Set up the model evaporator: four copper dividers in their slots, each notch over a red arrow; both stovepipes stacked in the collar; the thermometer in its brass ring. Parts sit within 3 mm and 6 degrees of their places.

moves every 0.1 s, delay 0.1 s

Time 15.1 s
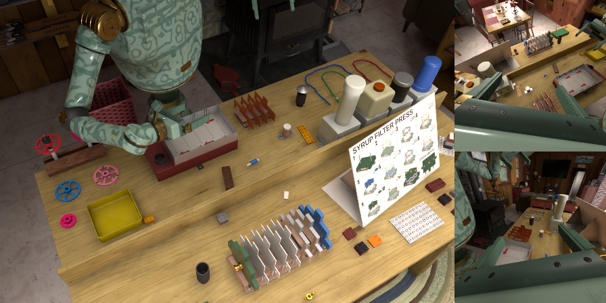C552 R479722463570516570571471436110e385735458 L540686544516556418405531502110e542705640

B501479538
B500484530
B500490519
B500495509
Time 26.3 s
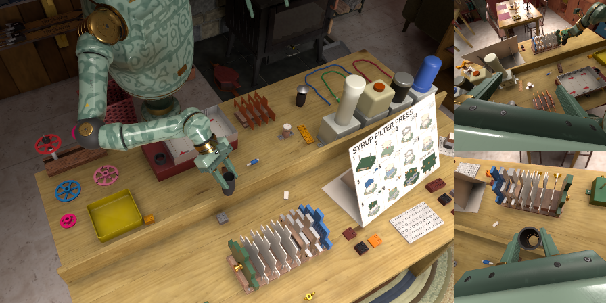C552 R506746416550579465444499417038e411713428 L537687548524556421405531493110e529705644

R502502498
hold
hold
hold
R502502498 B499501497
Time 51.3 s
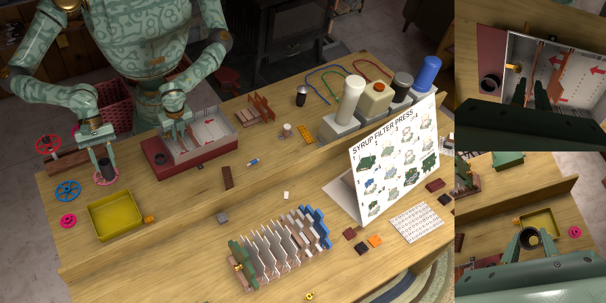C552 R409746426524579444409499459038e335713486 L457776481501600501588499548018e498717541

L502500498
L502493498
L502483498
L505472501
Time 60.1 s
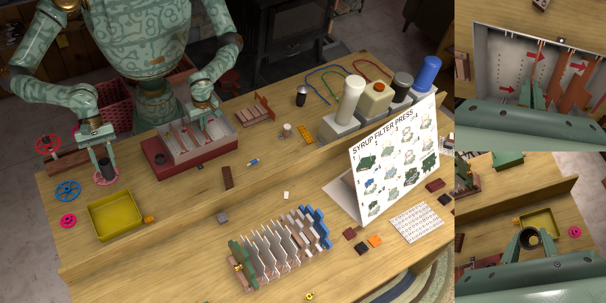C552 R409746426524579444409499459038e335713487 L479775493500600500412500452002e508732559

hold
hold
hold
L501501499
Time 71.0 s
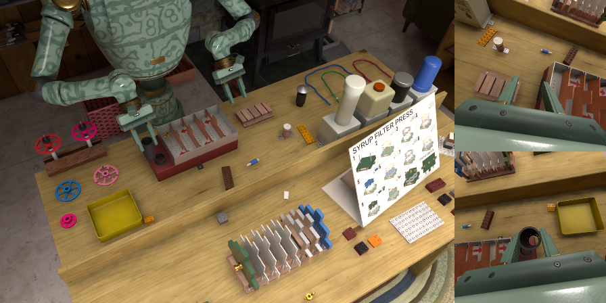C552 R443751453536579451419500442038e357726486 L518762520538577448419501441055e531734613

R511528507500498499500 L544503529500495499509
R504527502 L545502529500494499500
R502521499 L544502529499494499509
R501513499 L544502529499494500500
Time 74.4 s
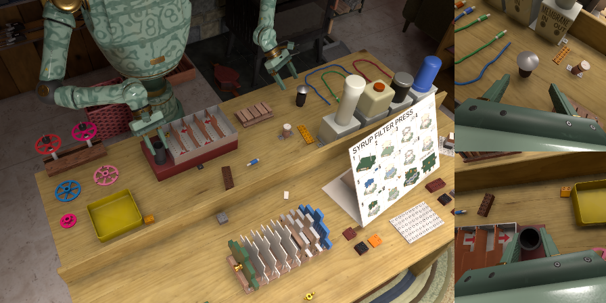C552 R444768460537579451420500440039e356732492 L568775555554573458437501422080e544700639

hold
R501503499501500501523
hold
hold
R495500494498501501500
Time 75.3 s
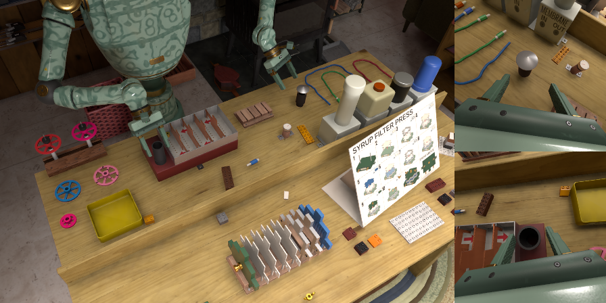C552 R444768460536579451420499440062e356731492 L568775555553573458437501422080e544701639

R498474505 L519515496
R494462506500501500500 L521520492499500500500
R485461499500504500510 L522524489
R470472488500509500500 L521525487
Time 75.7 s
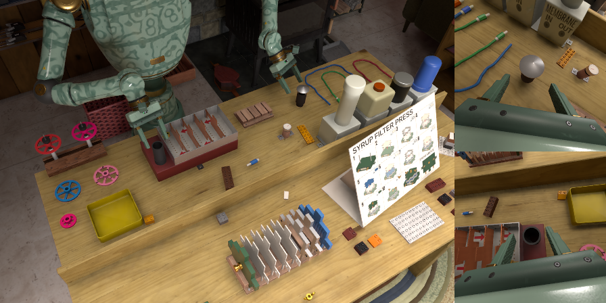C552 R441754463536579450420500441062e353727489 L576781553553573457437500422080e542708636

R458482479499513500512e457483503 L518522487
R452488475499515500500 L514519489
R451491474499515500511 L510514493
R452491474498515500500
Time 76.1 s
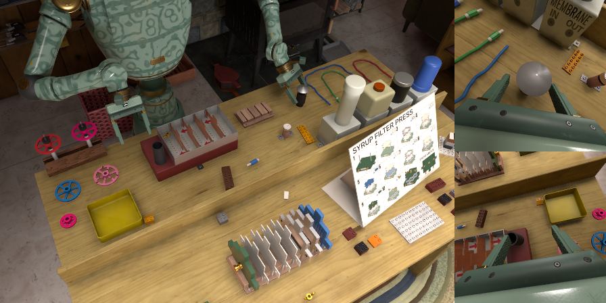C552 R422746454526578444410500457094e339720489 L581789548553573457437500422080e540716631

R453492475498516500511 L503504499500500500460
R454492476499515500500 L503503500500500500460
R461493479499513500504 L503503499501500500460
R473496485499509500500 L503503499501499500460
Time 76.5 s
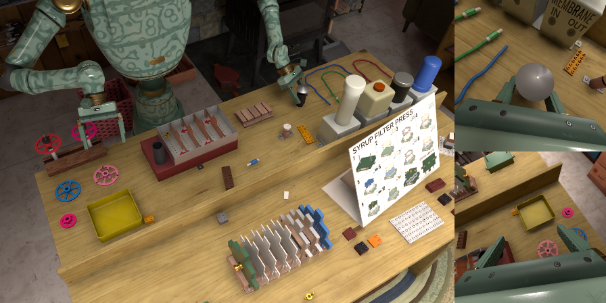C552 R401742444514577438402500478109e326711492 L582790548554573457437500422039e540716631

R484498490499506501500
R495499495
R501501498500501500500
hold
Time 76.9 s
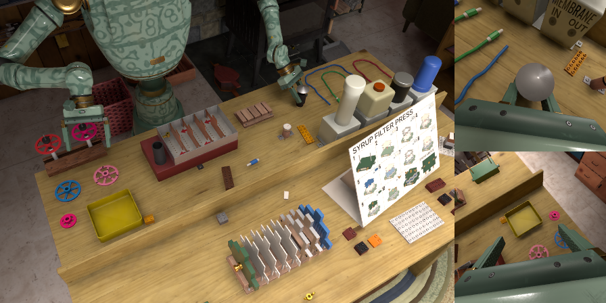C552 R394741441509576436401499485109e324708492 L582790548554573457437501422038e540716631

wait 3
L503504500
hold
hold
L503494499
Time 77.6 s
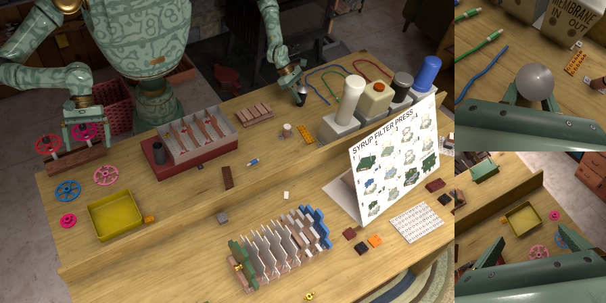C552 R394741441509577436401500485109e324708492 L582790548554573457437501422038e540716631

L503481499
L503467499
L503456499
L504451498
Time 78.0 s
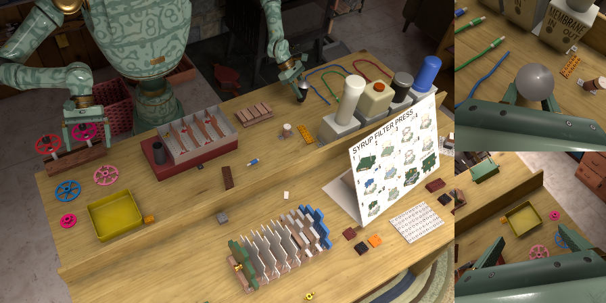C552 R394741441509577436401500485109e324708492 L582778548554573458438501422038e544706634

L503449497
L495451492500502500500
L485456485500504500500
L472473477500506500500
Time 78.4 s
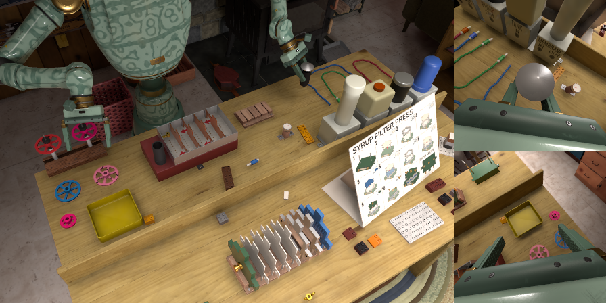C552 R394741441509576436401500485109e324708492 L580755547553572456436501423038e548691636

L462488471500507500500
R502501498 L458496468500508500500e496529491
L458499468500508500500
L457501468500508500500
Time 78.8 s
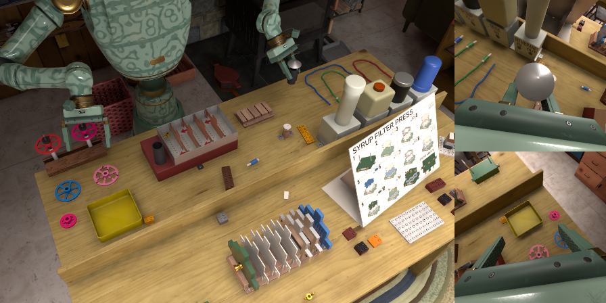C552 R394741441509577436401500485109e324708492 L561749535548573451428501431038e546706630

L457501468500508500500
L457502468500509500500
L456502467499509500500
L456502468499508501500
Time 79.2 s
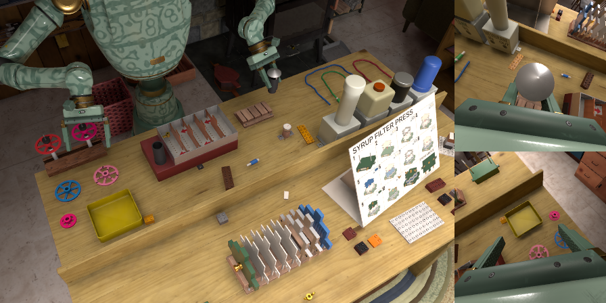C552 R394741441509577436401500485109e324708492 L541749521541573445419502441038e541721616

L455502468500508501500
L456502469500509500500e478528462
L456502469500509500500
L455503468500509501500
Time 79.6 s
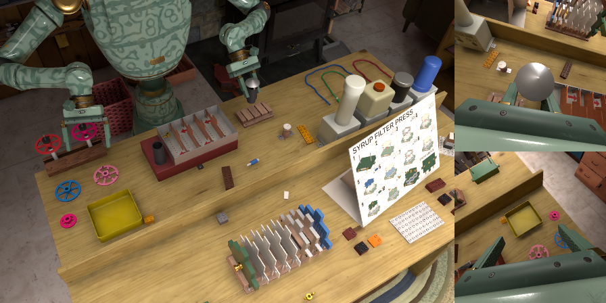C552 R394741441509577436401500485109e324709492 L520749507534573441412501452038e534732599

L455502468500509501500
L455503468500508500500
L455503469500508500500
L455502469500509501500
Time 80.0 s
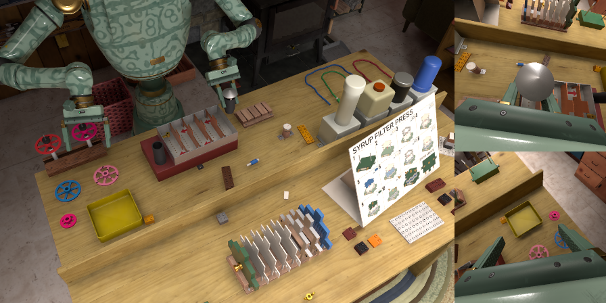C552 R394741441509577436401500485109e324709492 L500749493526573437407502463038e524736581

L455501469499509501500e466507465
L455502469499509500500
L454503469500509500500
L455502469500509501500
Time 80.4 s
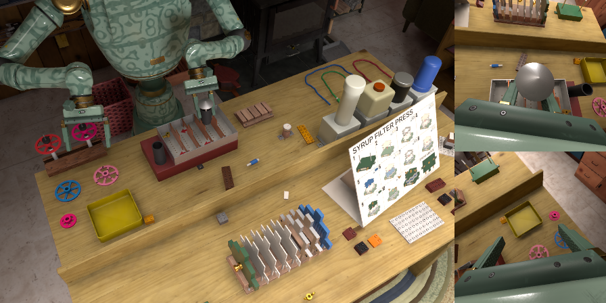C552 R394741441509576436401500485109e324708492 L479749479518573434403502476038e512736566

L454502469500509501500
L455502469500508501500
L455502469500508501500
L457503470500509501500
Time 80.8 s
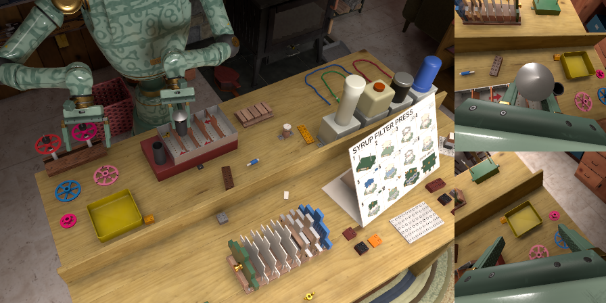C552 R394741441509577436401500485109e324709492 L458749466509573432401501488038e500731552

L460504473500508500500
L473508481500505501500
L486512490500503501500
L496510496
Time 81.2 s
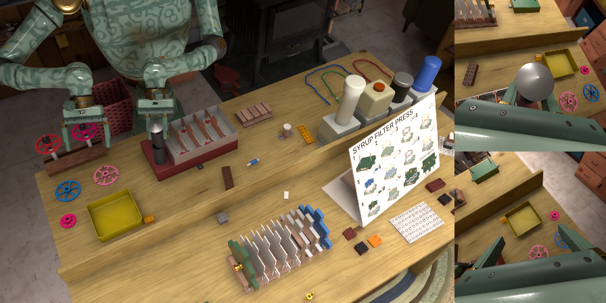C552 R394741441509577436401500485109e324709492 L443751456503573432400501497038e491726545

L501505498
L502503499
hold
hold
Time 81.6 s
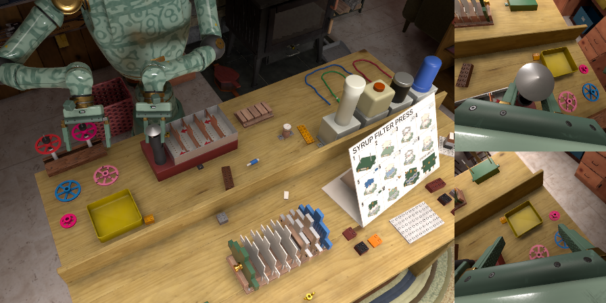C552 R394741441509577436401500485109e324708492 L442752456502573432400501498038e491726545

hold
L501502499
L500502498
hold
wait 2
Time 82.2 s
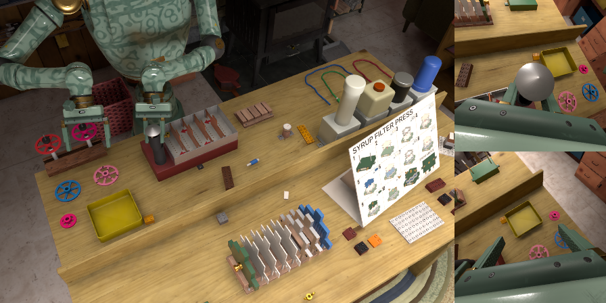C552 R394741441509577436401500485109e324708492 L442752455502573432400501498038e491726545

R502501499 L502502505500500500505
L501502511
L501503509
L502506504
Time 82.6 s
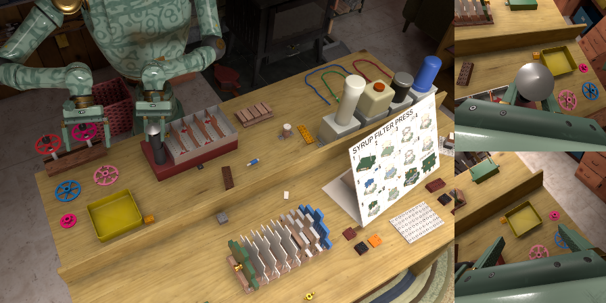C552 R394741441509577436401500485109e324708492 L442752459502573432400501498039e492728547

L501508501e492507504
L501509500e491507504
L501510499
L501511499
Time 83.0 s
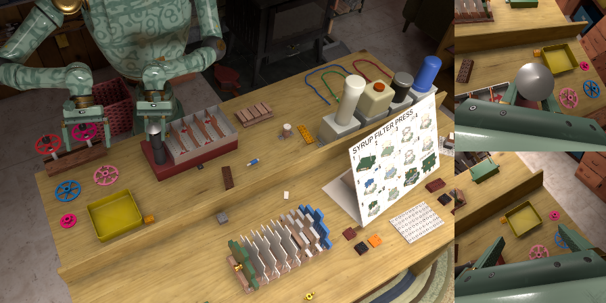C552 R394741441509577436401500485109e324708492 L442755460502573432400501498039e492730548

L501512499
L502513499
L501509499
hold
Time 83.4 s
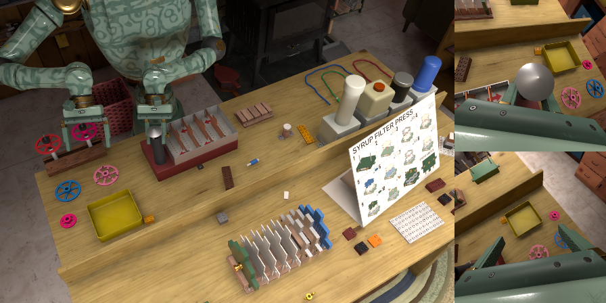C552 R394741441509577436401500485109e324708492 L442758459502573431400501498039e492730549

hold
hold
L502506499500501500532
hold
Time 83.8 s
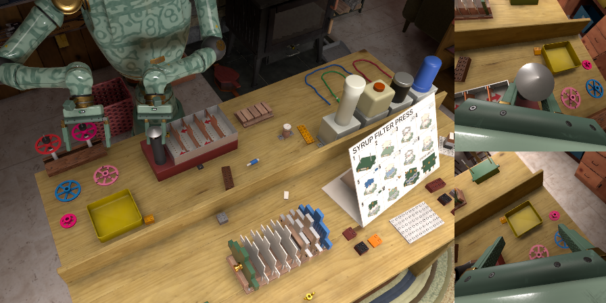C552 R394741441509577436401500485109e324708492 L442759460502573431400501498054e492731549

hold
hold
L501499504
L501496512
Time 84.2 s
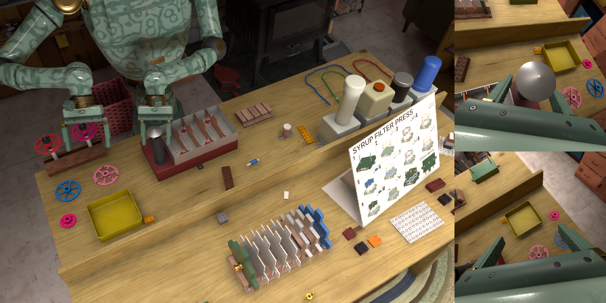C552 R394741441509577436401500485109e324708492 L442759460501573431400501499071e493731550

L503494523501499500500
L504490535
L515493536500498500500
L534501528500495500500
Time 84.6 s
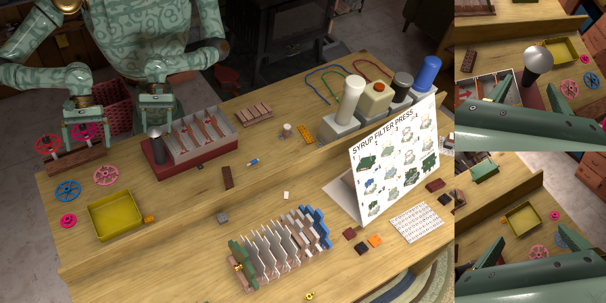C552 R394741441509577436401500485109e324708492 L444755474503573431400501497071e497736557

L547509520501493500497
L551512516502492500500
L551513514502491500500e517508526
L550513514501492500500e517507527
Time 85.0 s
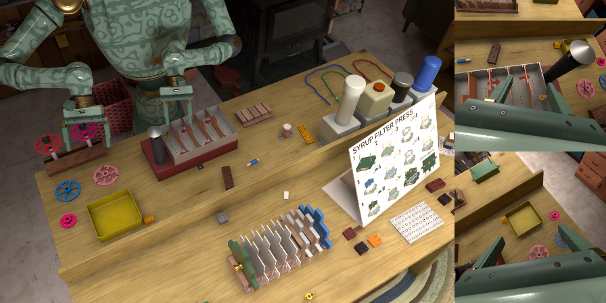C552 R394741441509577436401500485109e324708492 L465758482510574433401501485068e510739569

L551513514501492500500e519504527
L552513513501492500500e519501526
L551513513501492500497
L551513514501492500500
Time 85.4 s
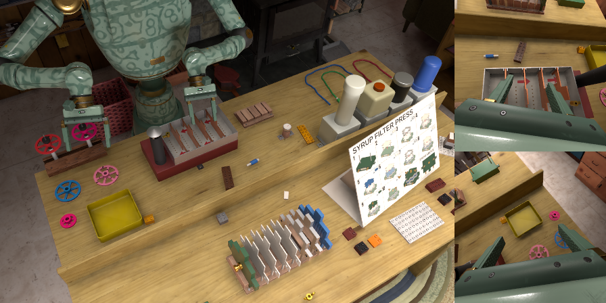C552 R394741441509577436401500485109e324708492 L487763489518574436404500473065e521738581

L550513514501492500500
L550513514501492500500
L550513514501492500500
L551513514501492501500
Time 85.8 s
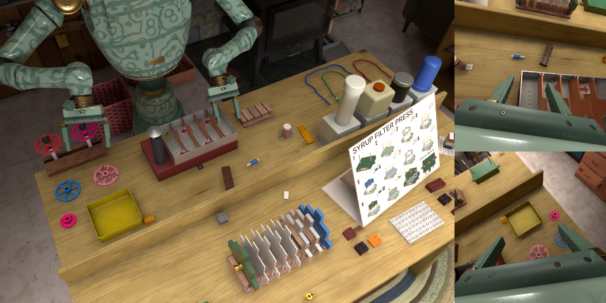C552 R394741441509577436401500485109e324708492 L509767495526575439408501462065e531733592

L551513514501492501497
L551513515501493500500
L551513515501493500500
L550512514501492500500
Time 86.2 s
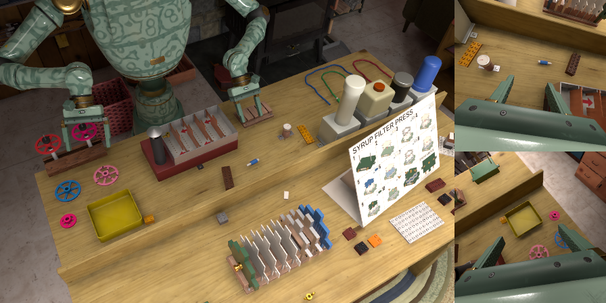C552 R394741441509577436401500485109e324708492 L531772503532576443413500451065e538727601

L549512513501492500500
L548512513501492500500e506492519
L540511511501494500500
L529509508501496500500
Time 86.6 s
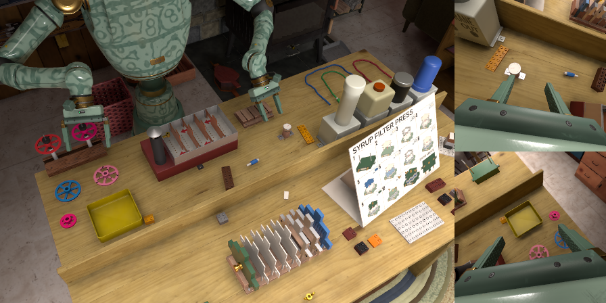C552 R394741441509577436401500485109e324708492 L550776509538576448419501442062e540724606

L519506504500497500500
L509504501
hold
hold
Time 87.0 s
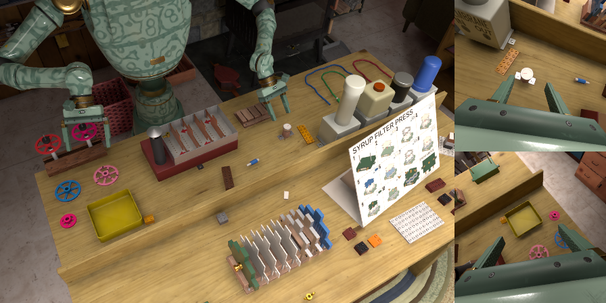C552 R394741441509577436401500485109e324708492 L555776510539576449420500440062e541723607

L508510497
L514518495
L516523490
L516525486
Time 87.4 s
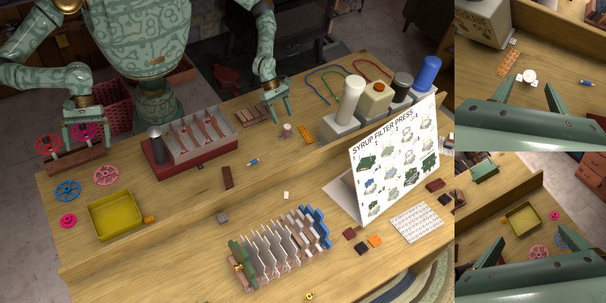C552 R394741441509577436401500485109e324708492 L559782508539576449420501440062e540724605

L514524486
L511519489
L507512493
hold
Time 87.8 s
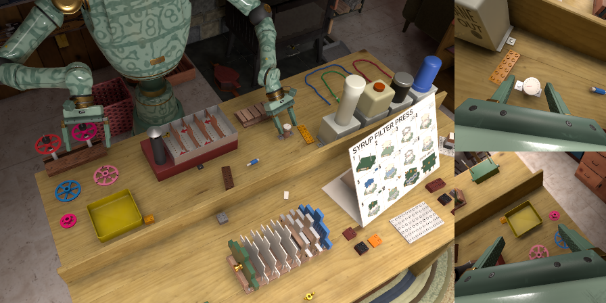C552 R394741441509577436401500485109e324708492 L563789504539576449420501440062e538727599

hold
L502503500501500500460
L503503499501500500460
L503503498500500500460
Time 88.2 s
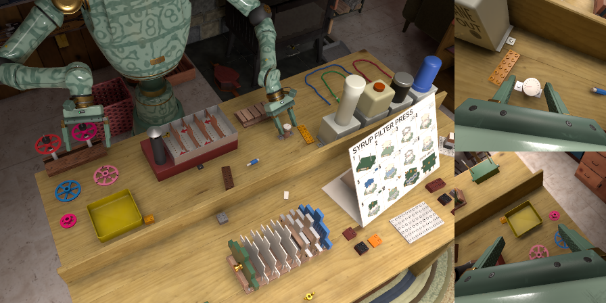C552 R394741441509577436401500485109e324708492 L562789503539576449420501440032e538727598

L504504500500500500468
hold
hold
hold
hold
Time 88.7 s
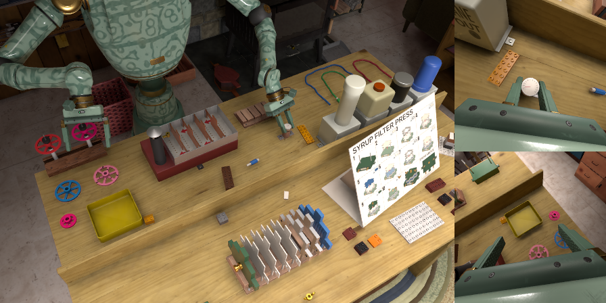C552 R394741441509577436401500485109e324708492 L563789504539576448420501440031e538727599

L503494499
L503484499
L503475500
L503468499
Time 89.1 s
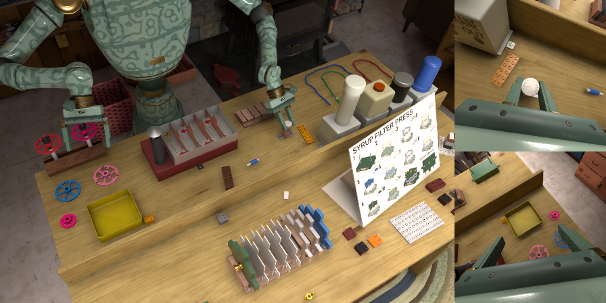C552 R394741441509577436401500485109e324708492 L563781504539576448420501440031e540724600

L503460499
L501455498
L496454497
L488456495501502500500
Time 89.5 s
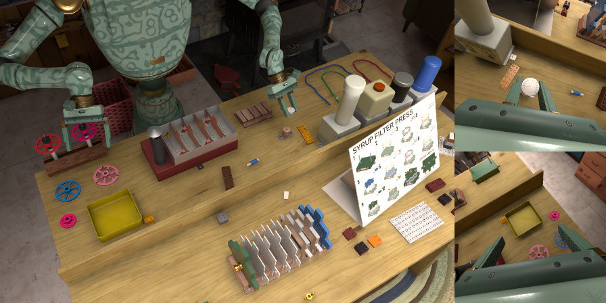C552 R394741441509577436401500485109e324708492 L562761504539576449420501440031e545717602

L473469491501503500500
L460484488500504501500
L453494487500505501500e493511489
L451500486500506500500
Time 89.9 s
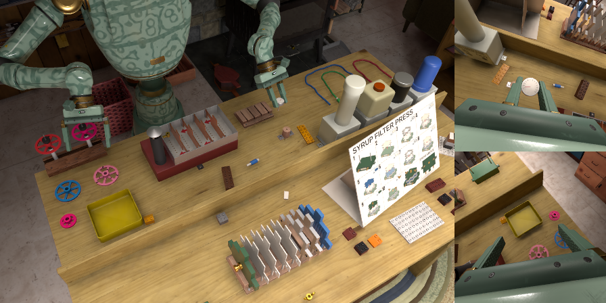C552 R394741441509577436401500485109e324708492 L545751500536577447417501445031e544717598

L452502486500505500500
L451502487500505501500
L451502487500505501500
L451503487500505500500
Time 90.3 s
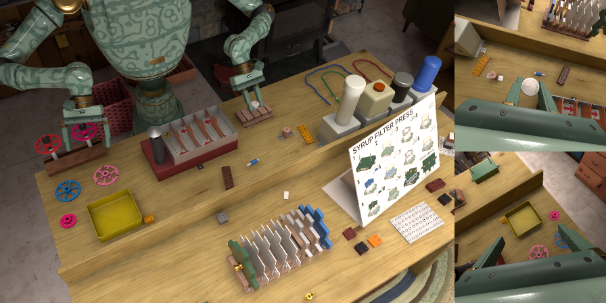C552 R394741441509577436401500485109e324708492 L522751494532576444413501451031e538723588

L450503486500506500500
L451503486500506500500
L452503487500505501500e470517473
L451502487500505501500
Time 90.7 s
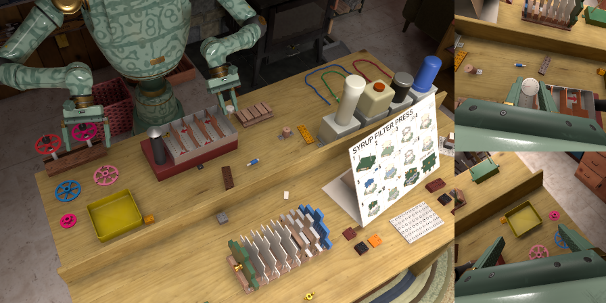C552 R394741441509577436401500485109e324708492 L500751489527576441409501459031e529729577

L451502487500506500500
L451503487500506500500
L450503487500505501500
L451502487500505501500
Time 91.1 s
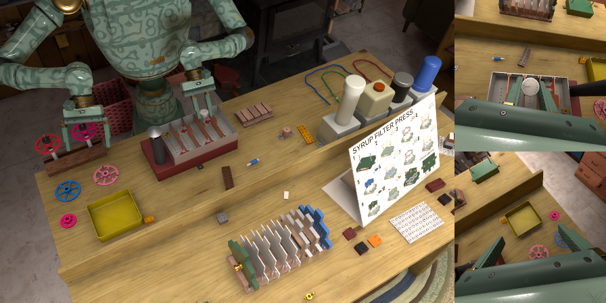C552 R394741441509577436401500485109e324708492 L477751483522576439406501466031e516733565

L450502487500506500500
L451503488500506500500
L456507489500505501500
L462513490500504501500
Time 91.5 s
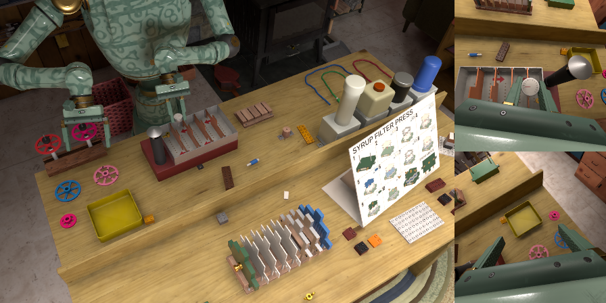C552 R394741441509577436401500485109e324708492 L455752478518576438403501474031e502733555

L479518494
L494520498
L501514499
hold
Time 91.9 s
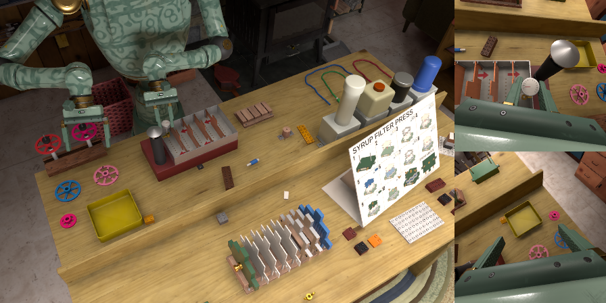C552 R394741441509577436401500485109e324708492 L449758477516576437403501476031e499733554

L502503499
hold
L502503500500500500505
L502504505
L501506510
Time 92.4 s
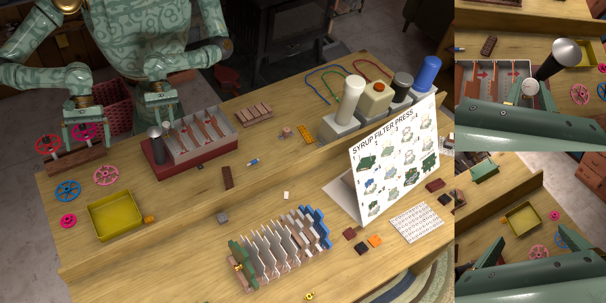C552 R394741441509577436401500485109e324708492 L449759478516576437403501476031e499734555

L500508510
L500509507
L500508503
L501509501
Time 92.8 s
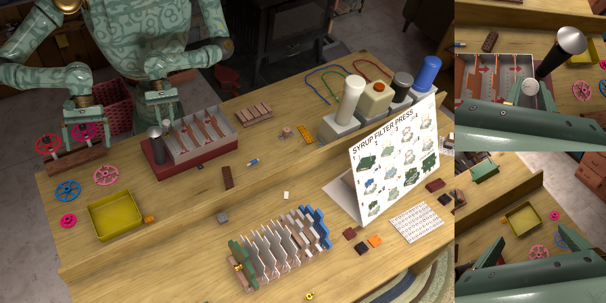C552 R394741441509577436401500485109e324708492 L449761481516576437403501476031e500735557

L502510500
L502510499
L501512499
L501514499
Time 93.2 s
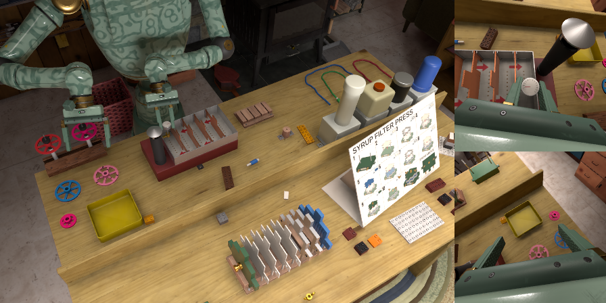C552 R394741441509577436401500485109e324708492 L449765481516576437403501476031e500736558

L502515499
L502514500
L502514500
L502514499
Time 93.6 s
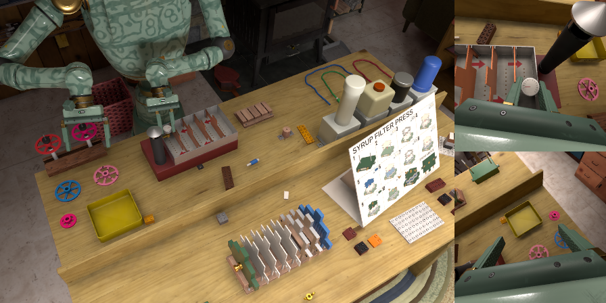C552 R394741441509577436401500485109e324708492 L449770481516576437403500476031e500736559

L502509499
hold
L502505500
hold
L502505500501500500510
L502505500501500500507
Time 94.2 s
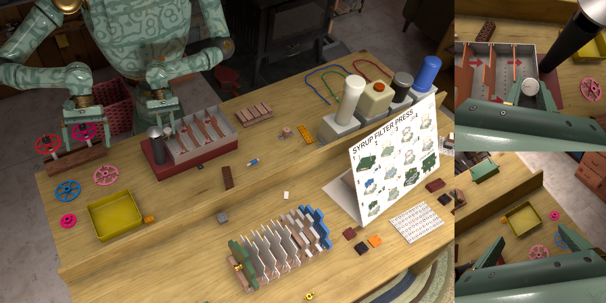C552 R394741441509577436401500485109e324708492 L449772481516576437403501476031e500736559

hold
hold
L503501499
L502495501
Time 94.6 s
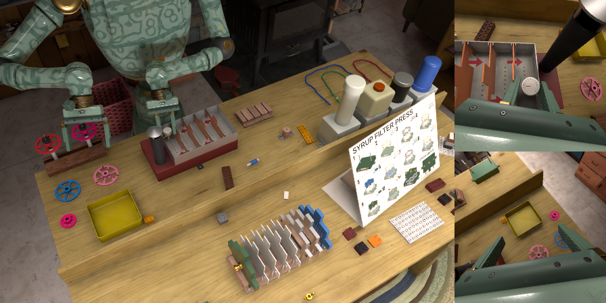C552 R394741441509577436401500485109e324708492 L449772481516576437403501476038e500736559

L502485503
L503472506500500500503
L505465507500500500521
L514464508
